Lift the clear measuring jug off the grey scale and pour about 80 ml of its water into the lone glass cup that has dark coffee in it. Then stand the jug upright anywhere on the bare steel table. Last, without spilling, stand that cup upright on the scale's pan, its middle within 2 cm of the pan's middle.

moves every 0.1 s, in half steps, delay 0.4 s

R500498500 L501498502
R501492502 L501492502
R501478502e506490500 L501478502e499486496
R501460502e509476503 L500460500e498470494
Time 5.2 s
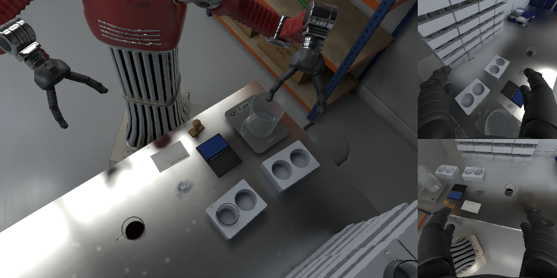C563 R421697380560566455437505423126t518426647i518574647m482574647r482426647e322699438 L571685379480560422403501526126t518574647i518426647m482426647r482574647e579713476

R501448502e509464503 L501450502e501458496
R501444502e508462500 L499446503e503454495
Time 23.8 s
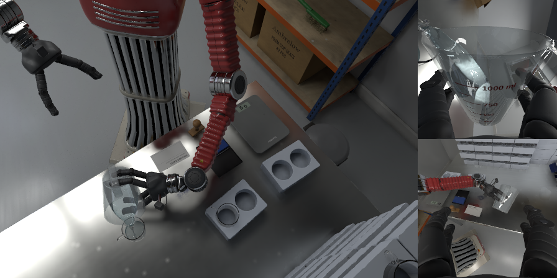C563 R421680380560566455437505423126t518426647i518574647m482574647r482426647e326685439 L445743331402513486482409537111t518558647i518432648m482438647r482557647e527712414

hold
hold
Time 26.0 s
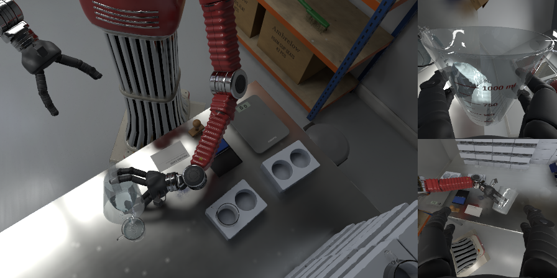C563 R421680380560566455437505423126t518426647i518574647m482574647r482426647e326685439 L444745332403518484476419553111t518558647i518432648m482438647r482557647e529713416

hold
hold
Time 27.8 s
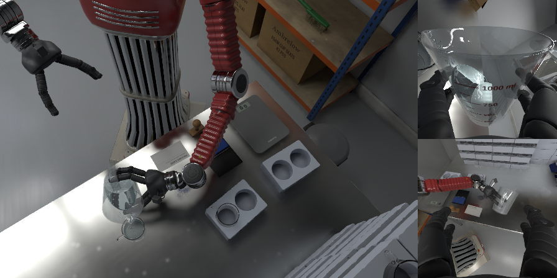C563 R421680379560566455437505423126t518426647i518574647m482574647r482426647e326685439 L443745332403519482474422557111t518558647i518432648m482438647r482557647e529714417

L466496506468494485500
L466498506468496485500
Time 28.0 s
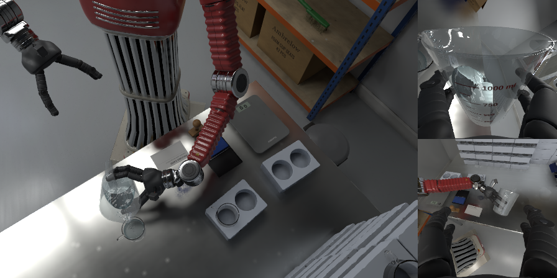C563 R421680380560566455437505423126t518426647i518574647m482574647r482426647e326685439 L441745333404521479470428563111t518558647i518432648m482438647r482557647e529714418

L468500504466496486500
L469500501468494485500i499535504m499542499r499461497
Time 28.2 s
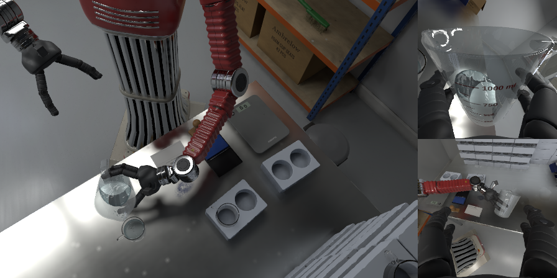C563 R421680380560566455437505423126t518426647i518574647m482574647r482426647e326685439 L437745333406524475465438570111t518558647i518432648m482438647r482557647e529716420

L471502501469494487500
L470502499469496487500
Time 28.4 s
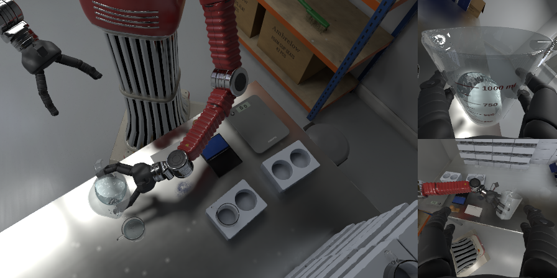C563 R421680380560566455437505423126t518426647i518574647m482574647r482426647e326685439 L433746334408526470461449576111t518558647i518432648m482438647r482557647e529716421

L472506498468496485500
L474508496468494485500
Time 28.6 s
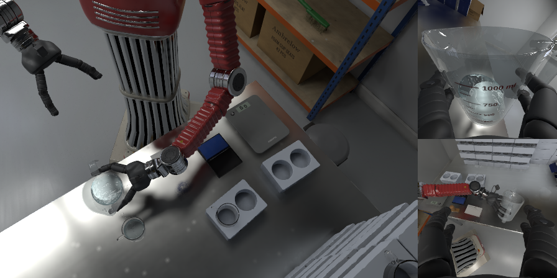C563 R421680380560566455437505423126t518426647i518574647m482574647r482426647e326685439 L430746334410527465456461581111t518558647i518432648m482438647r482557647e528717422

L475516495472494486500
L482522495477496488500
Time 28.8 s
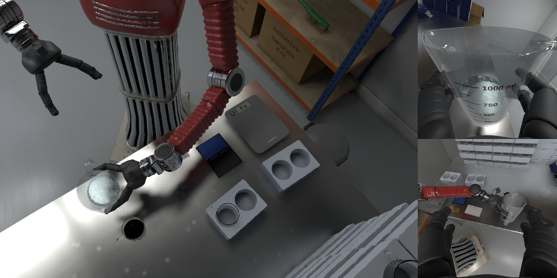C563 R421680380560566455437505423126t518426647i518574647m482574647r482426647e326685439 L427747333412527460453473584111t518558647i518432648m482438647r482557647e526718423

L489524497486498494500
L494522502493500498500
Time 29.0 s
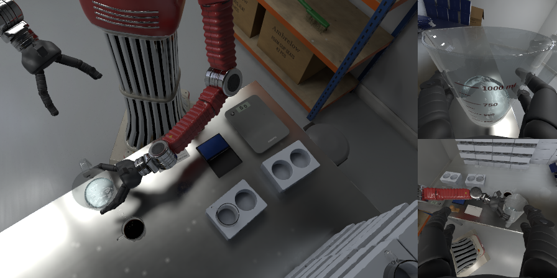C563 R421680380560566455437505423126t518426647i518574647m482574647r482426647e326685439 L424749332415527455450487586111t518558647i518432648m482438647r482557647e523719424

L498514501
L500508500
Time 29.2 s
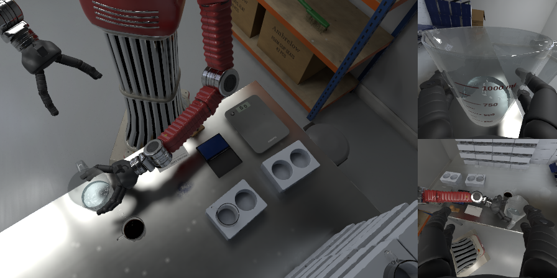C563 R421680380560566455437505423126t518426647i518574647m482574647r482426647e326685439 L422751332417526451449497586111t518558647i518432648m482438647r482557647e520720424

L501502502
hold
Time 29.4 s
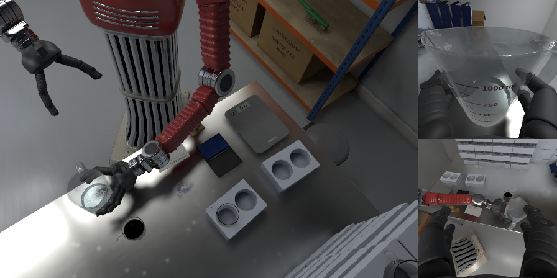C563 R421680380560566455437505423126t518426647i518574647m482574647r482426647e326685439 L421754332417526450449500586111t518558647i518432648m482438647r482557647e518721425

hold
hold
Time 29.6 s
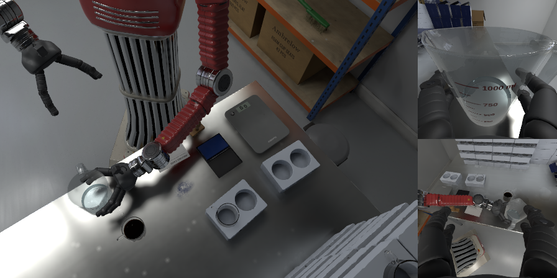C563 R421680380560566455437505423126t518426647i518574647m482574647r482426647e326685439 L421756331417526450449500586111t518558647i518432648m482438647r482557647e516721426

Lt501481501i499526504m499532501r499470500
Lt500494501i500509502m500511502r500490501
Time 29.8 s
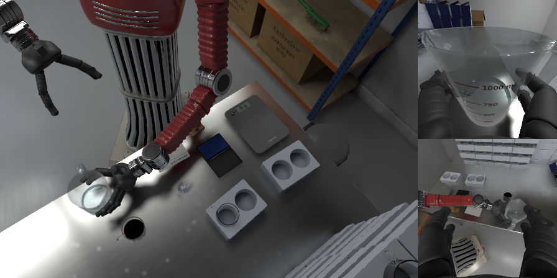C563 R421679380560566455437505423126t518426647i518574647m482574647r482426647e326685439 L421756331417526450449500586111t518558647i518432648m482438647r482557647e516721426

Lt500501500i500500501m500499500r500501500
Li500500501
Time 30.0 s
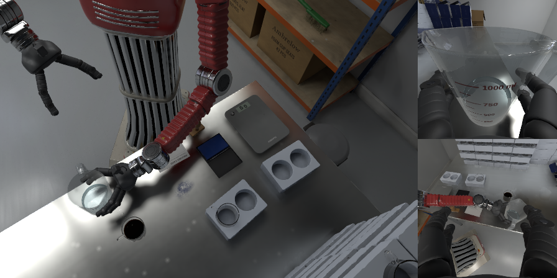C563 R421680380560566455437505423126t518426647i518574647m482574647r482426647e326685439 L421756331417526450449500586111t518558647i518432648m482438647r482557647e516721426

Li500500501
Lt500500501i500500501m500500501r500500501
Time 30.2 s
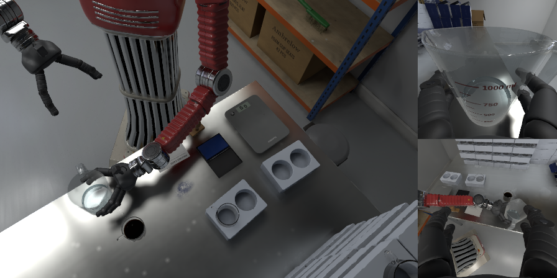C563 R421680380560566455437505423126t518426647i518574647m482574647r482426647e326685439 L421756331417526450449500586112t519559647i518431647m482437647r482557647e516721426

Lt500502501m500497501r500502501
Lt500506501i500499500m500493500r500509500
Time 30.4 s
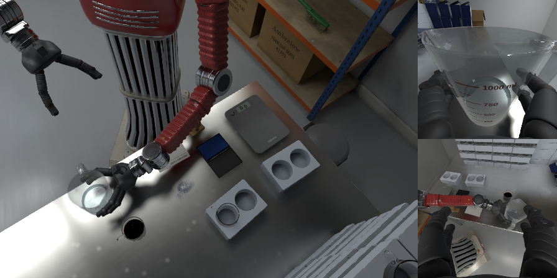C563 R421680380560566455437505423126t518426647i518574647m482574647r482426647e326685439 L421756331417526450449500586116t518561647i518429647m482436647r482559647e516721426

Lt500513499m500492500r500514500
Lt500510499i500499499m500494499r500511499
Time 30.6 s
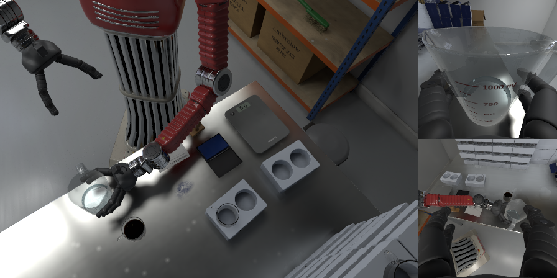C563 R421680380560566455437505423126t518426647i518574647m482574647r482426647e326685439 L421756331417526450449500586117t518561647i518428647m482435647r482560647e516721426

Li500499499r500506499
hold
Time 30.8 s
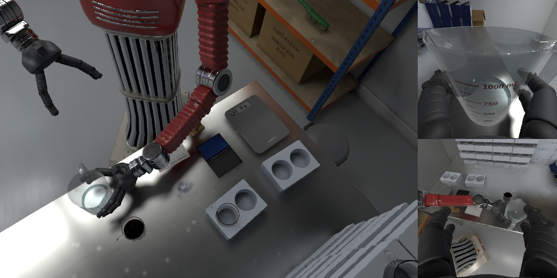C563 R421680380560566455437505423126t518426647i518574647m482574647r482426647e326685439 L421756331417526450449500586120t518564648i518428648m482432648r482562648e517721426

L501496502
L510492505499502498500i500499500
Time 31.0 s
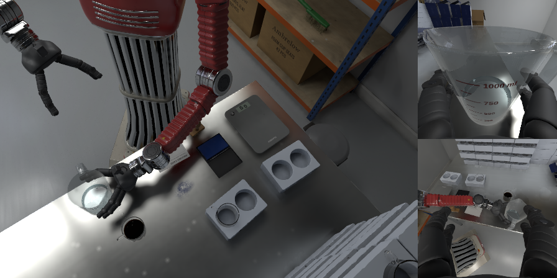C563 R421680380560566455437505423126t518426647i518574647m482574647r482426647e326685439 L421756331417526450449500586126t518573647i518427647m482427647r482573647e516721426

L524488509498506494500
L542476512498516488500
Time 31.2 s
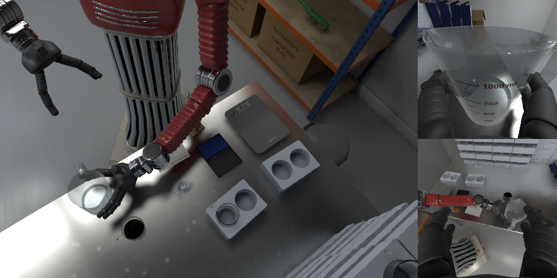C563 R421680380560566455437505423126t518426647i518574647m482574647r482426647e326685439 L421756331417526450449500586126t518574647i518427647m482427647r482573647e516721426

L556466512497522482500
L569464514491512480500
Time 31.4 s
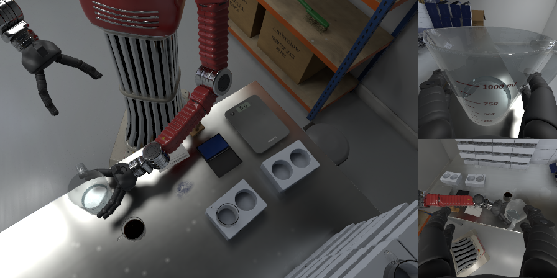C563 R421680380560566455437505423126t518426647i518574647m482574647r482426647e326685439 L422755332417526451449500586126t518574647i518427647m482426647r482574647e518721426

L573468519488496481500e583484518
L558478519489486487500
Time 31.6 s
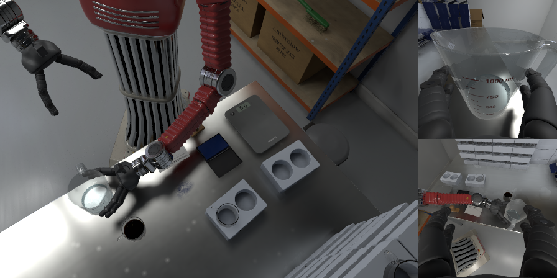C563 R421680380560566455437505423126t518426647i518574647m482574647r482426647e326685439 L426754333416529455454503588126t518574647i518426647m482426647r482574647e524720424

L542486512495478491500
L532492507500474494500
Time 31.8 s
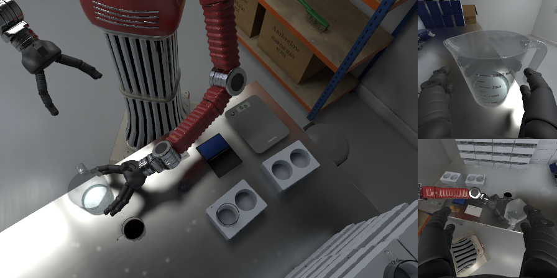C563 R421680379560566455437505423126t518426647i518574647m482574647r482426647e326685439 L433750334416535458459509591126t518574647i518426647m482426647r482574647e533716423

L532494502504472492500
L541492496515470487500
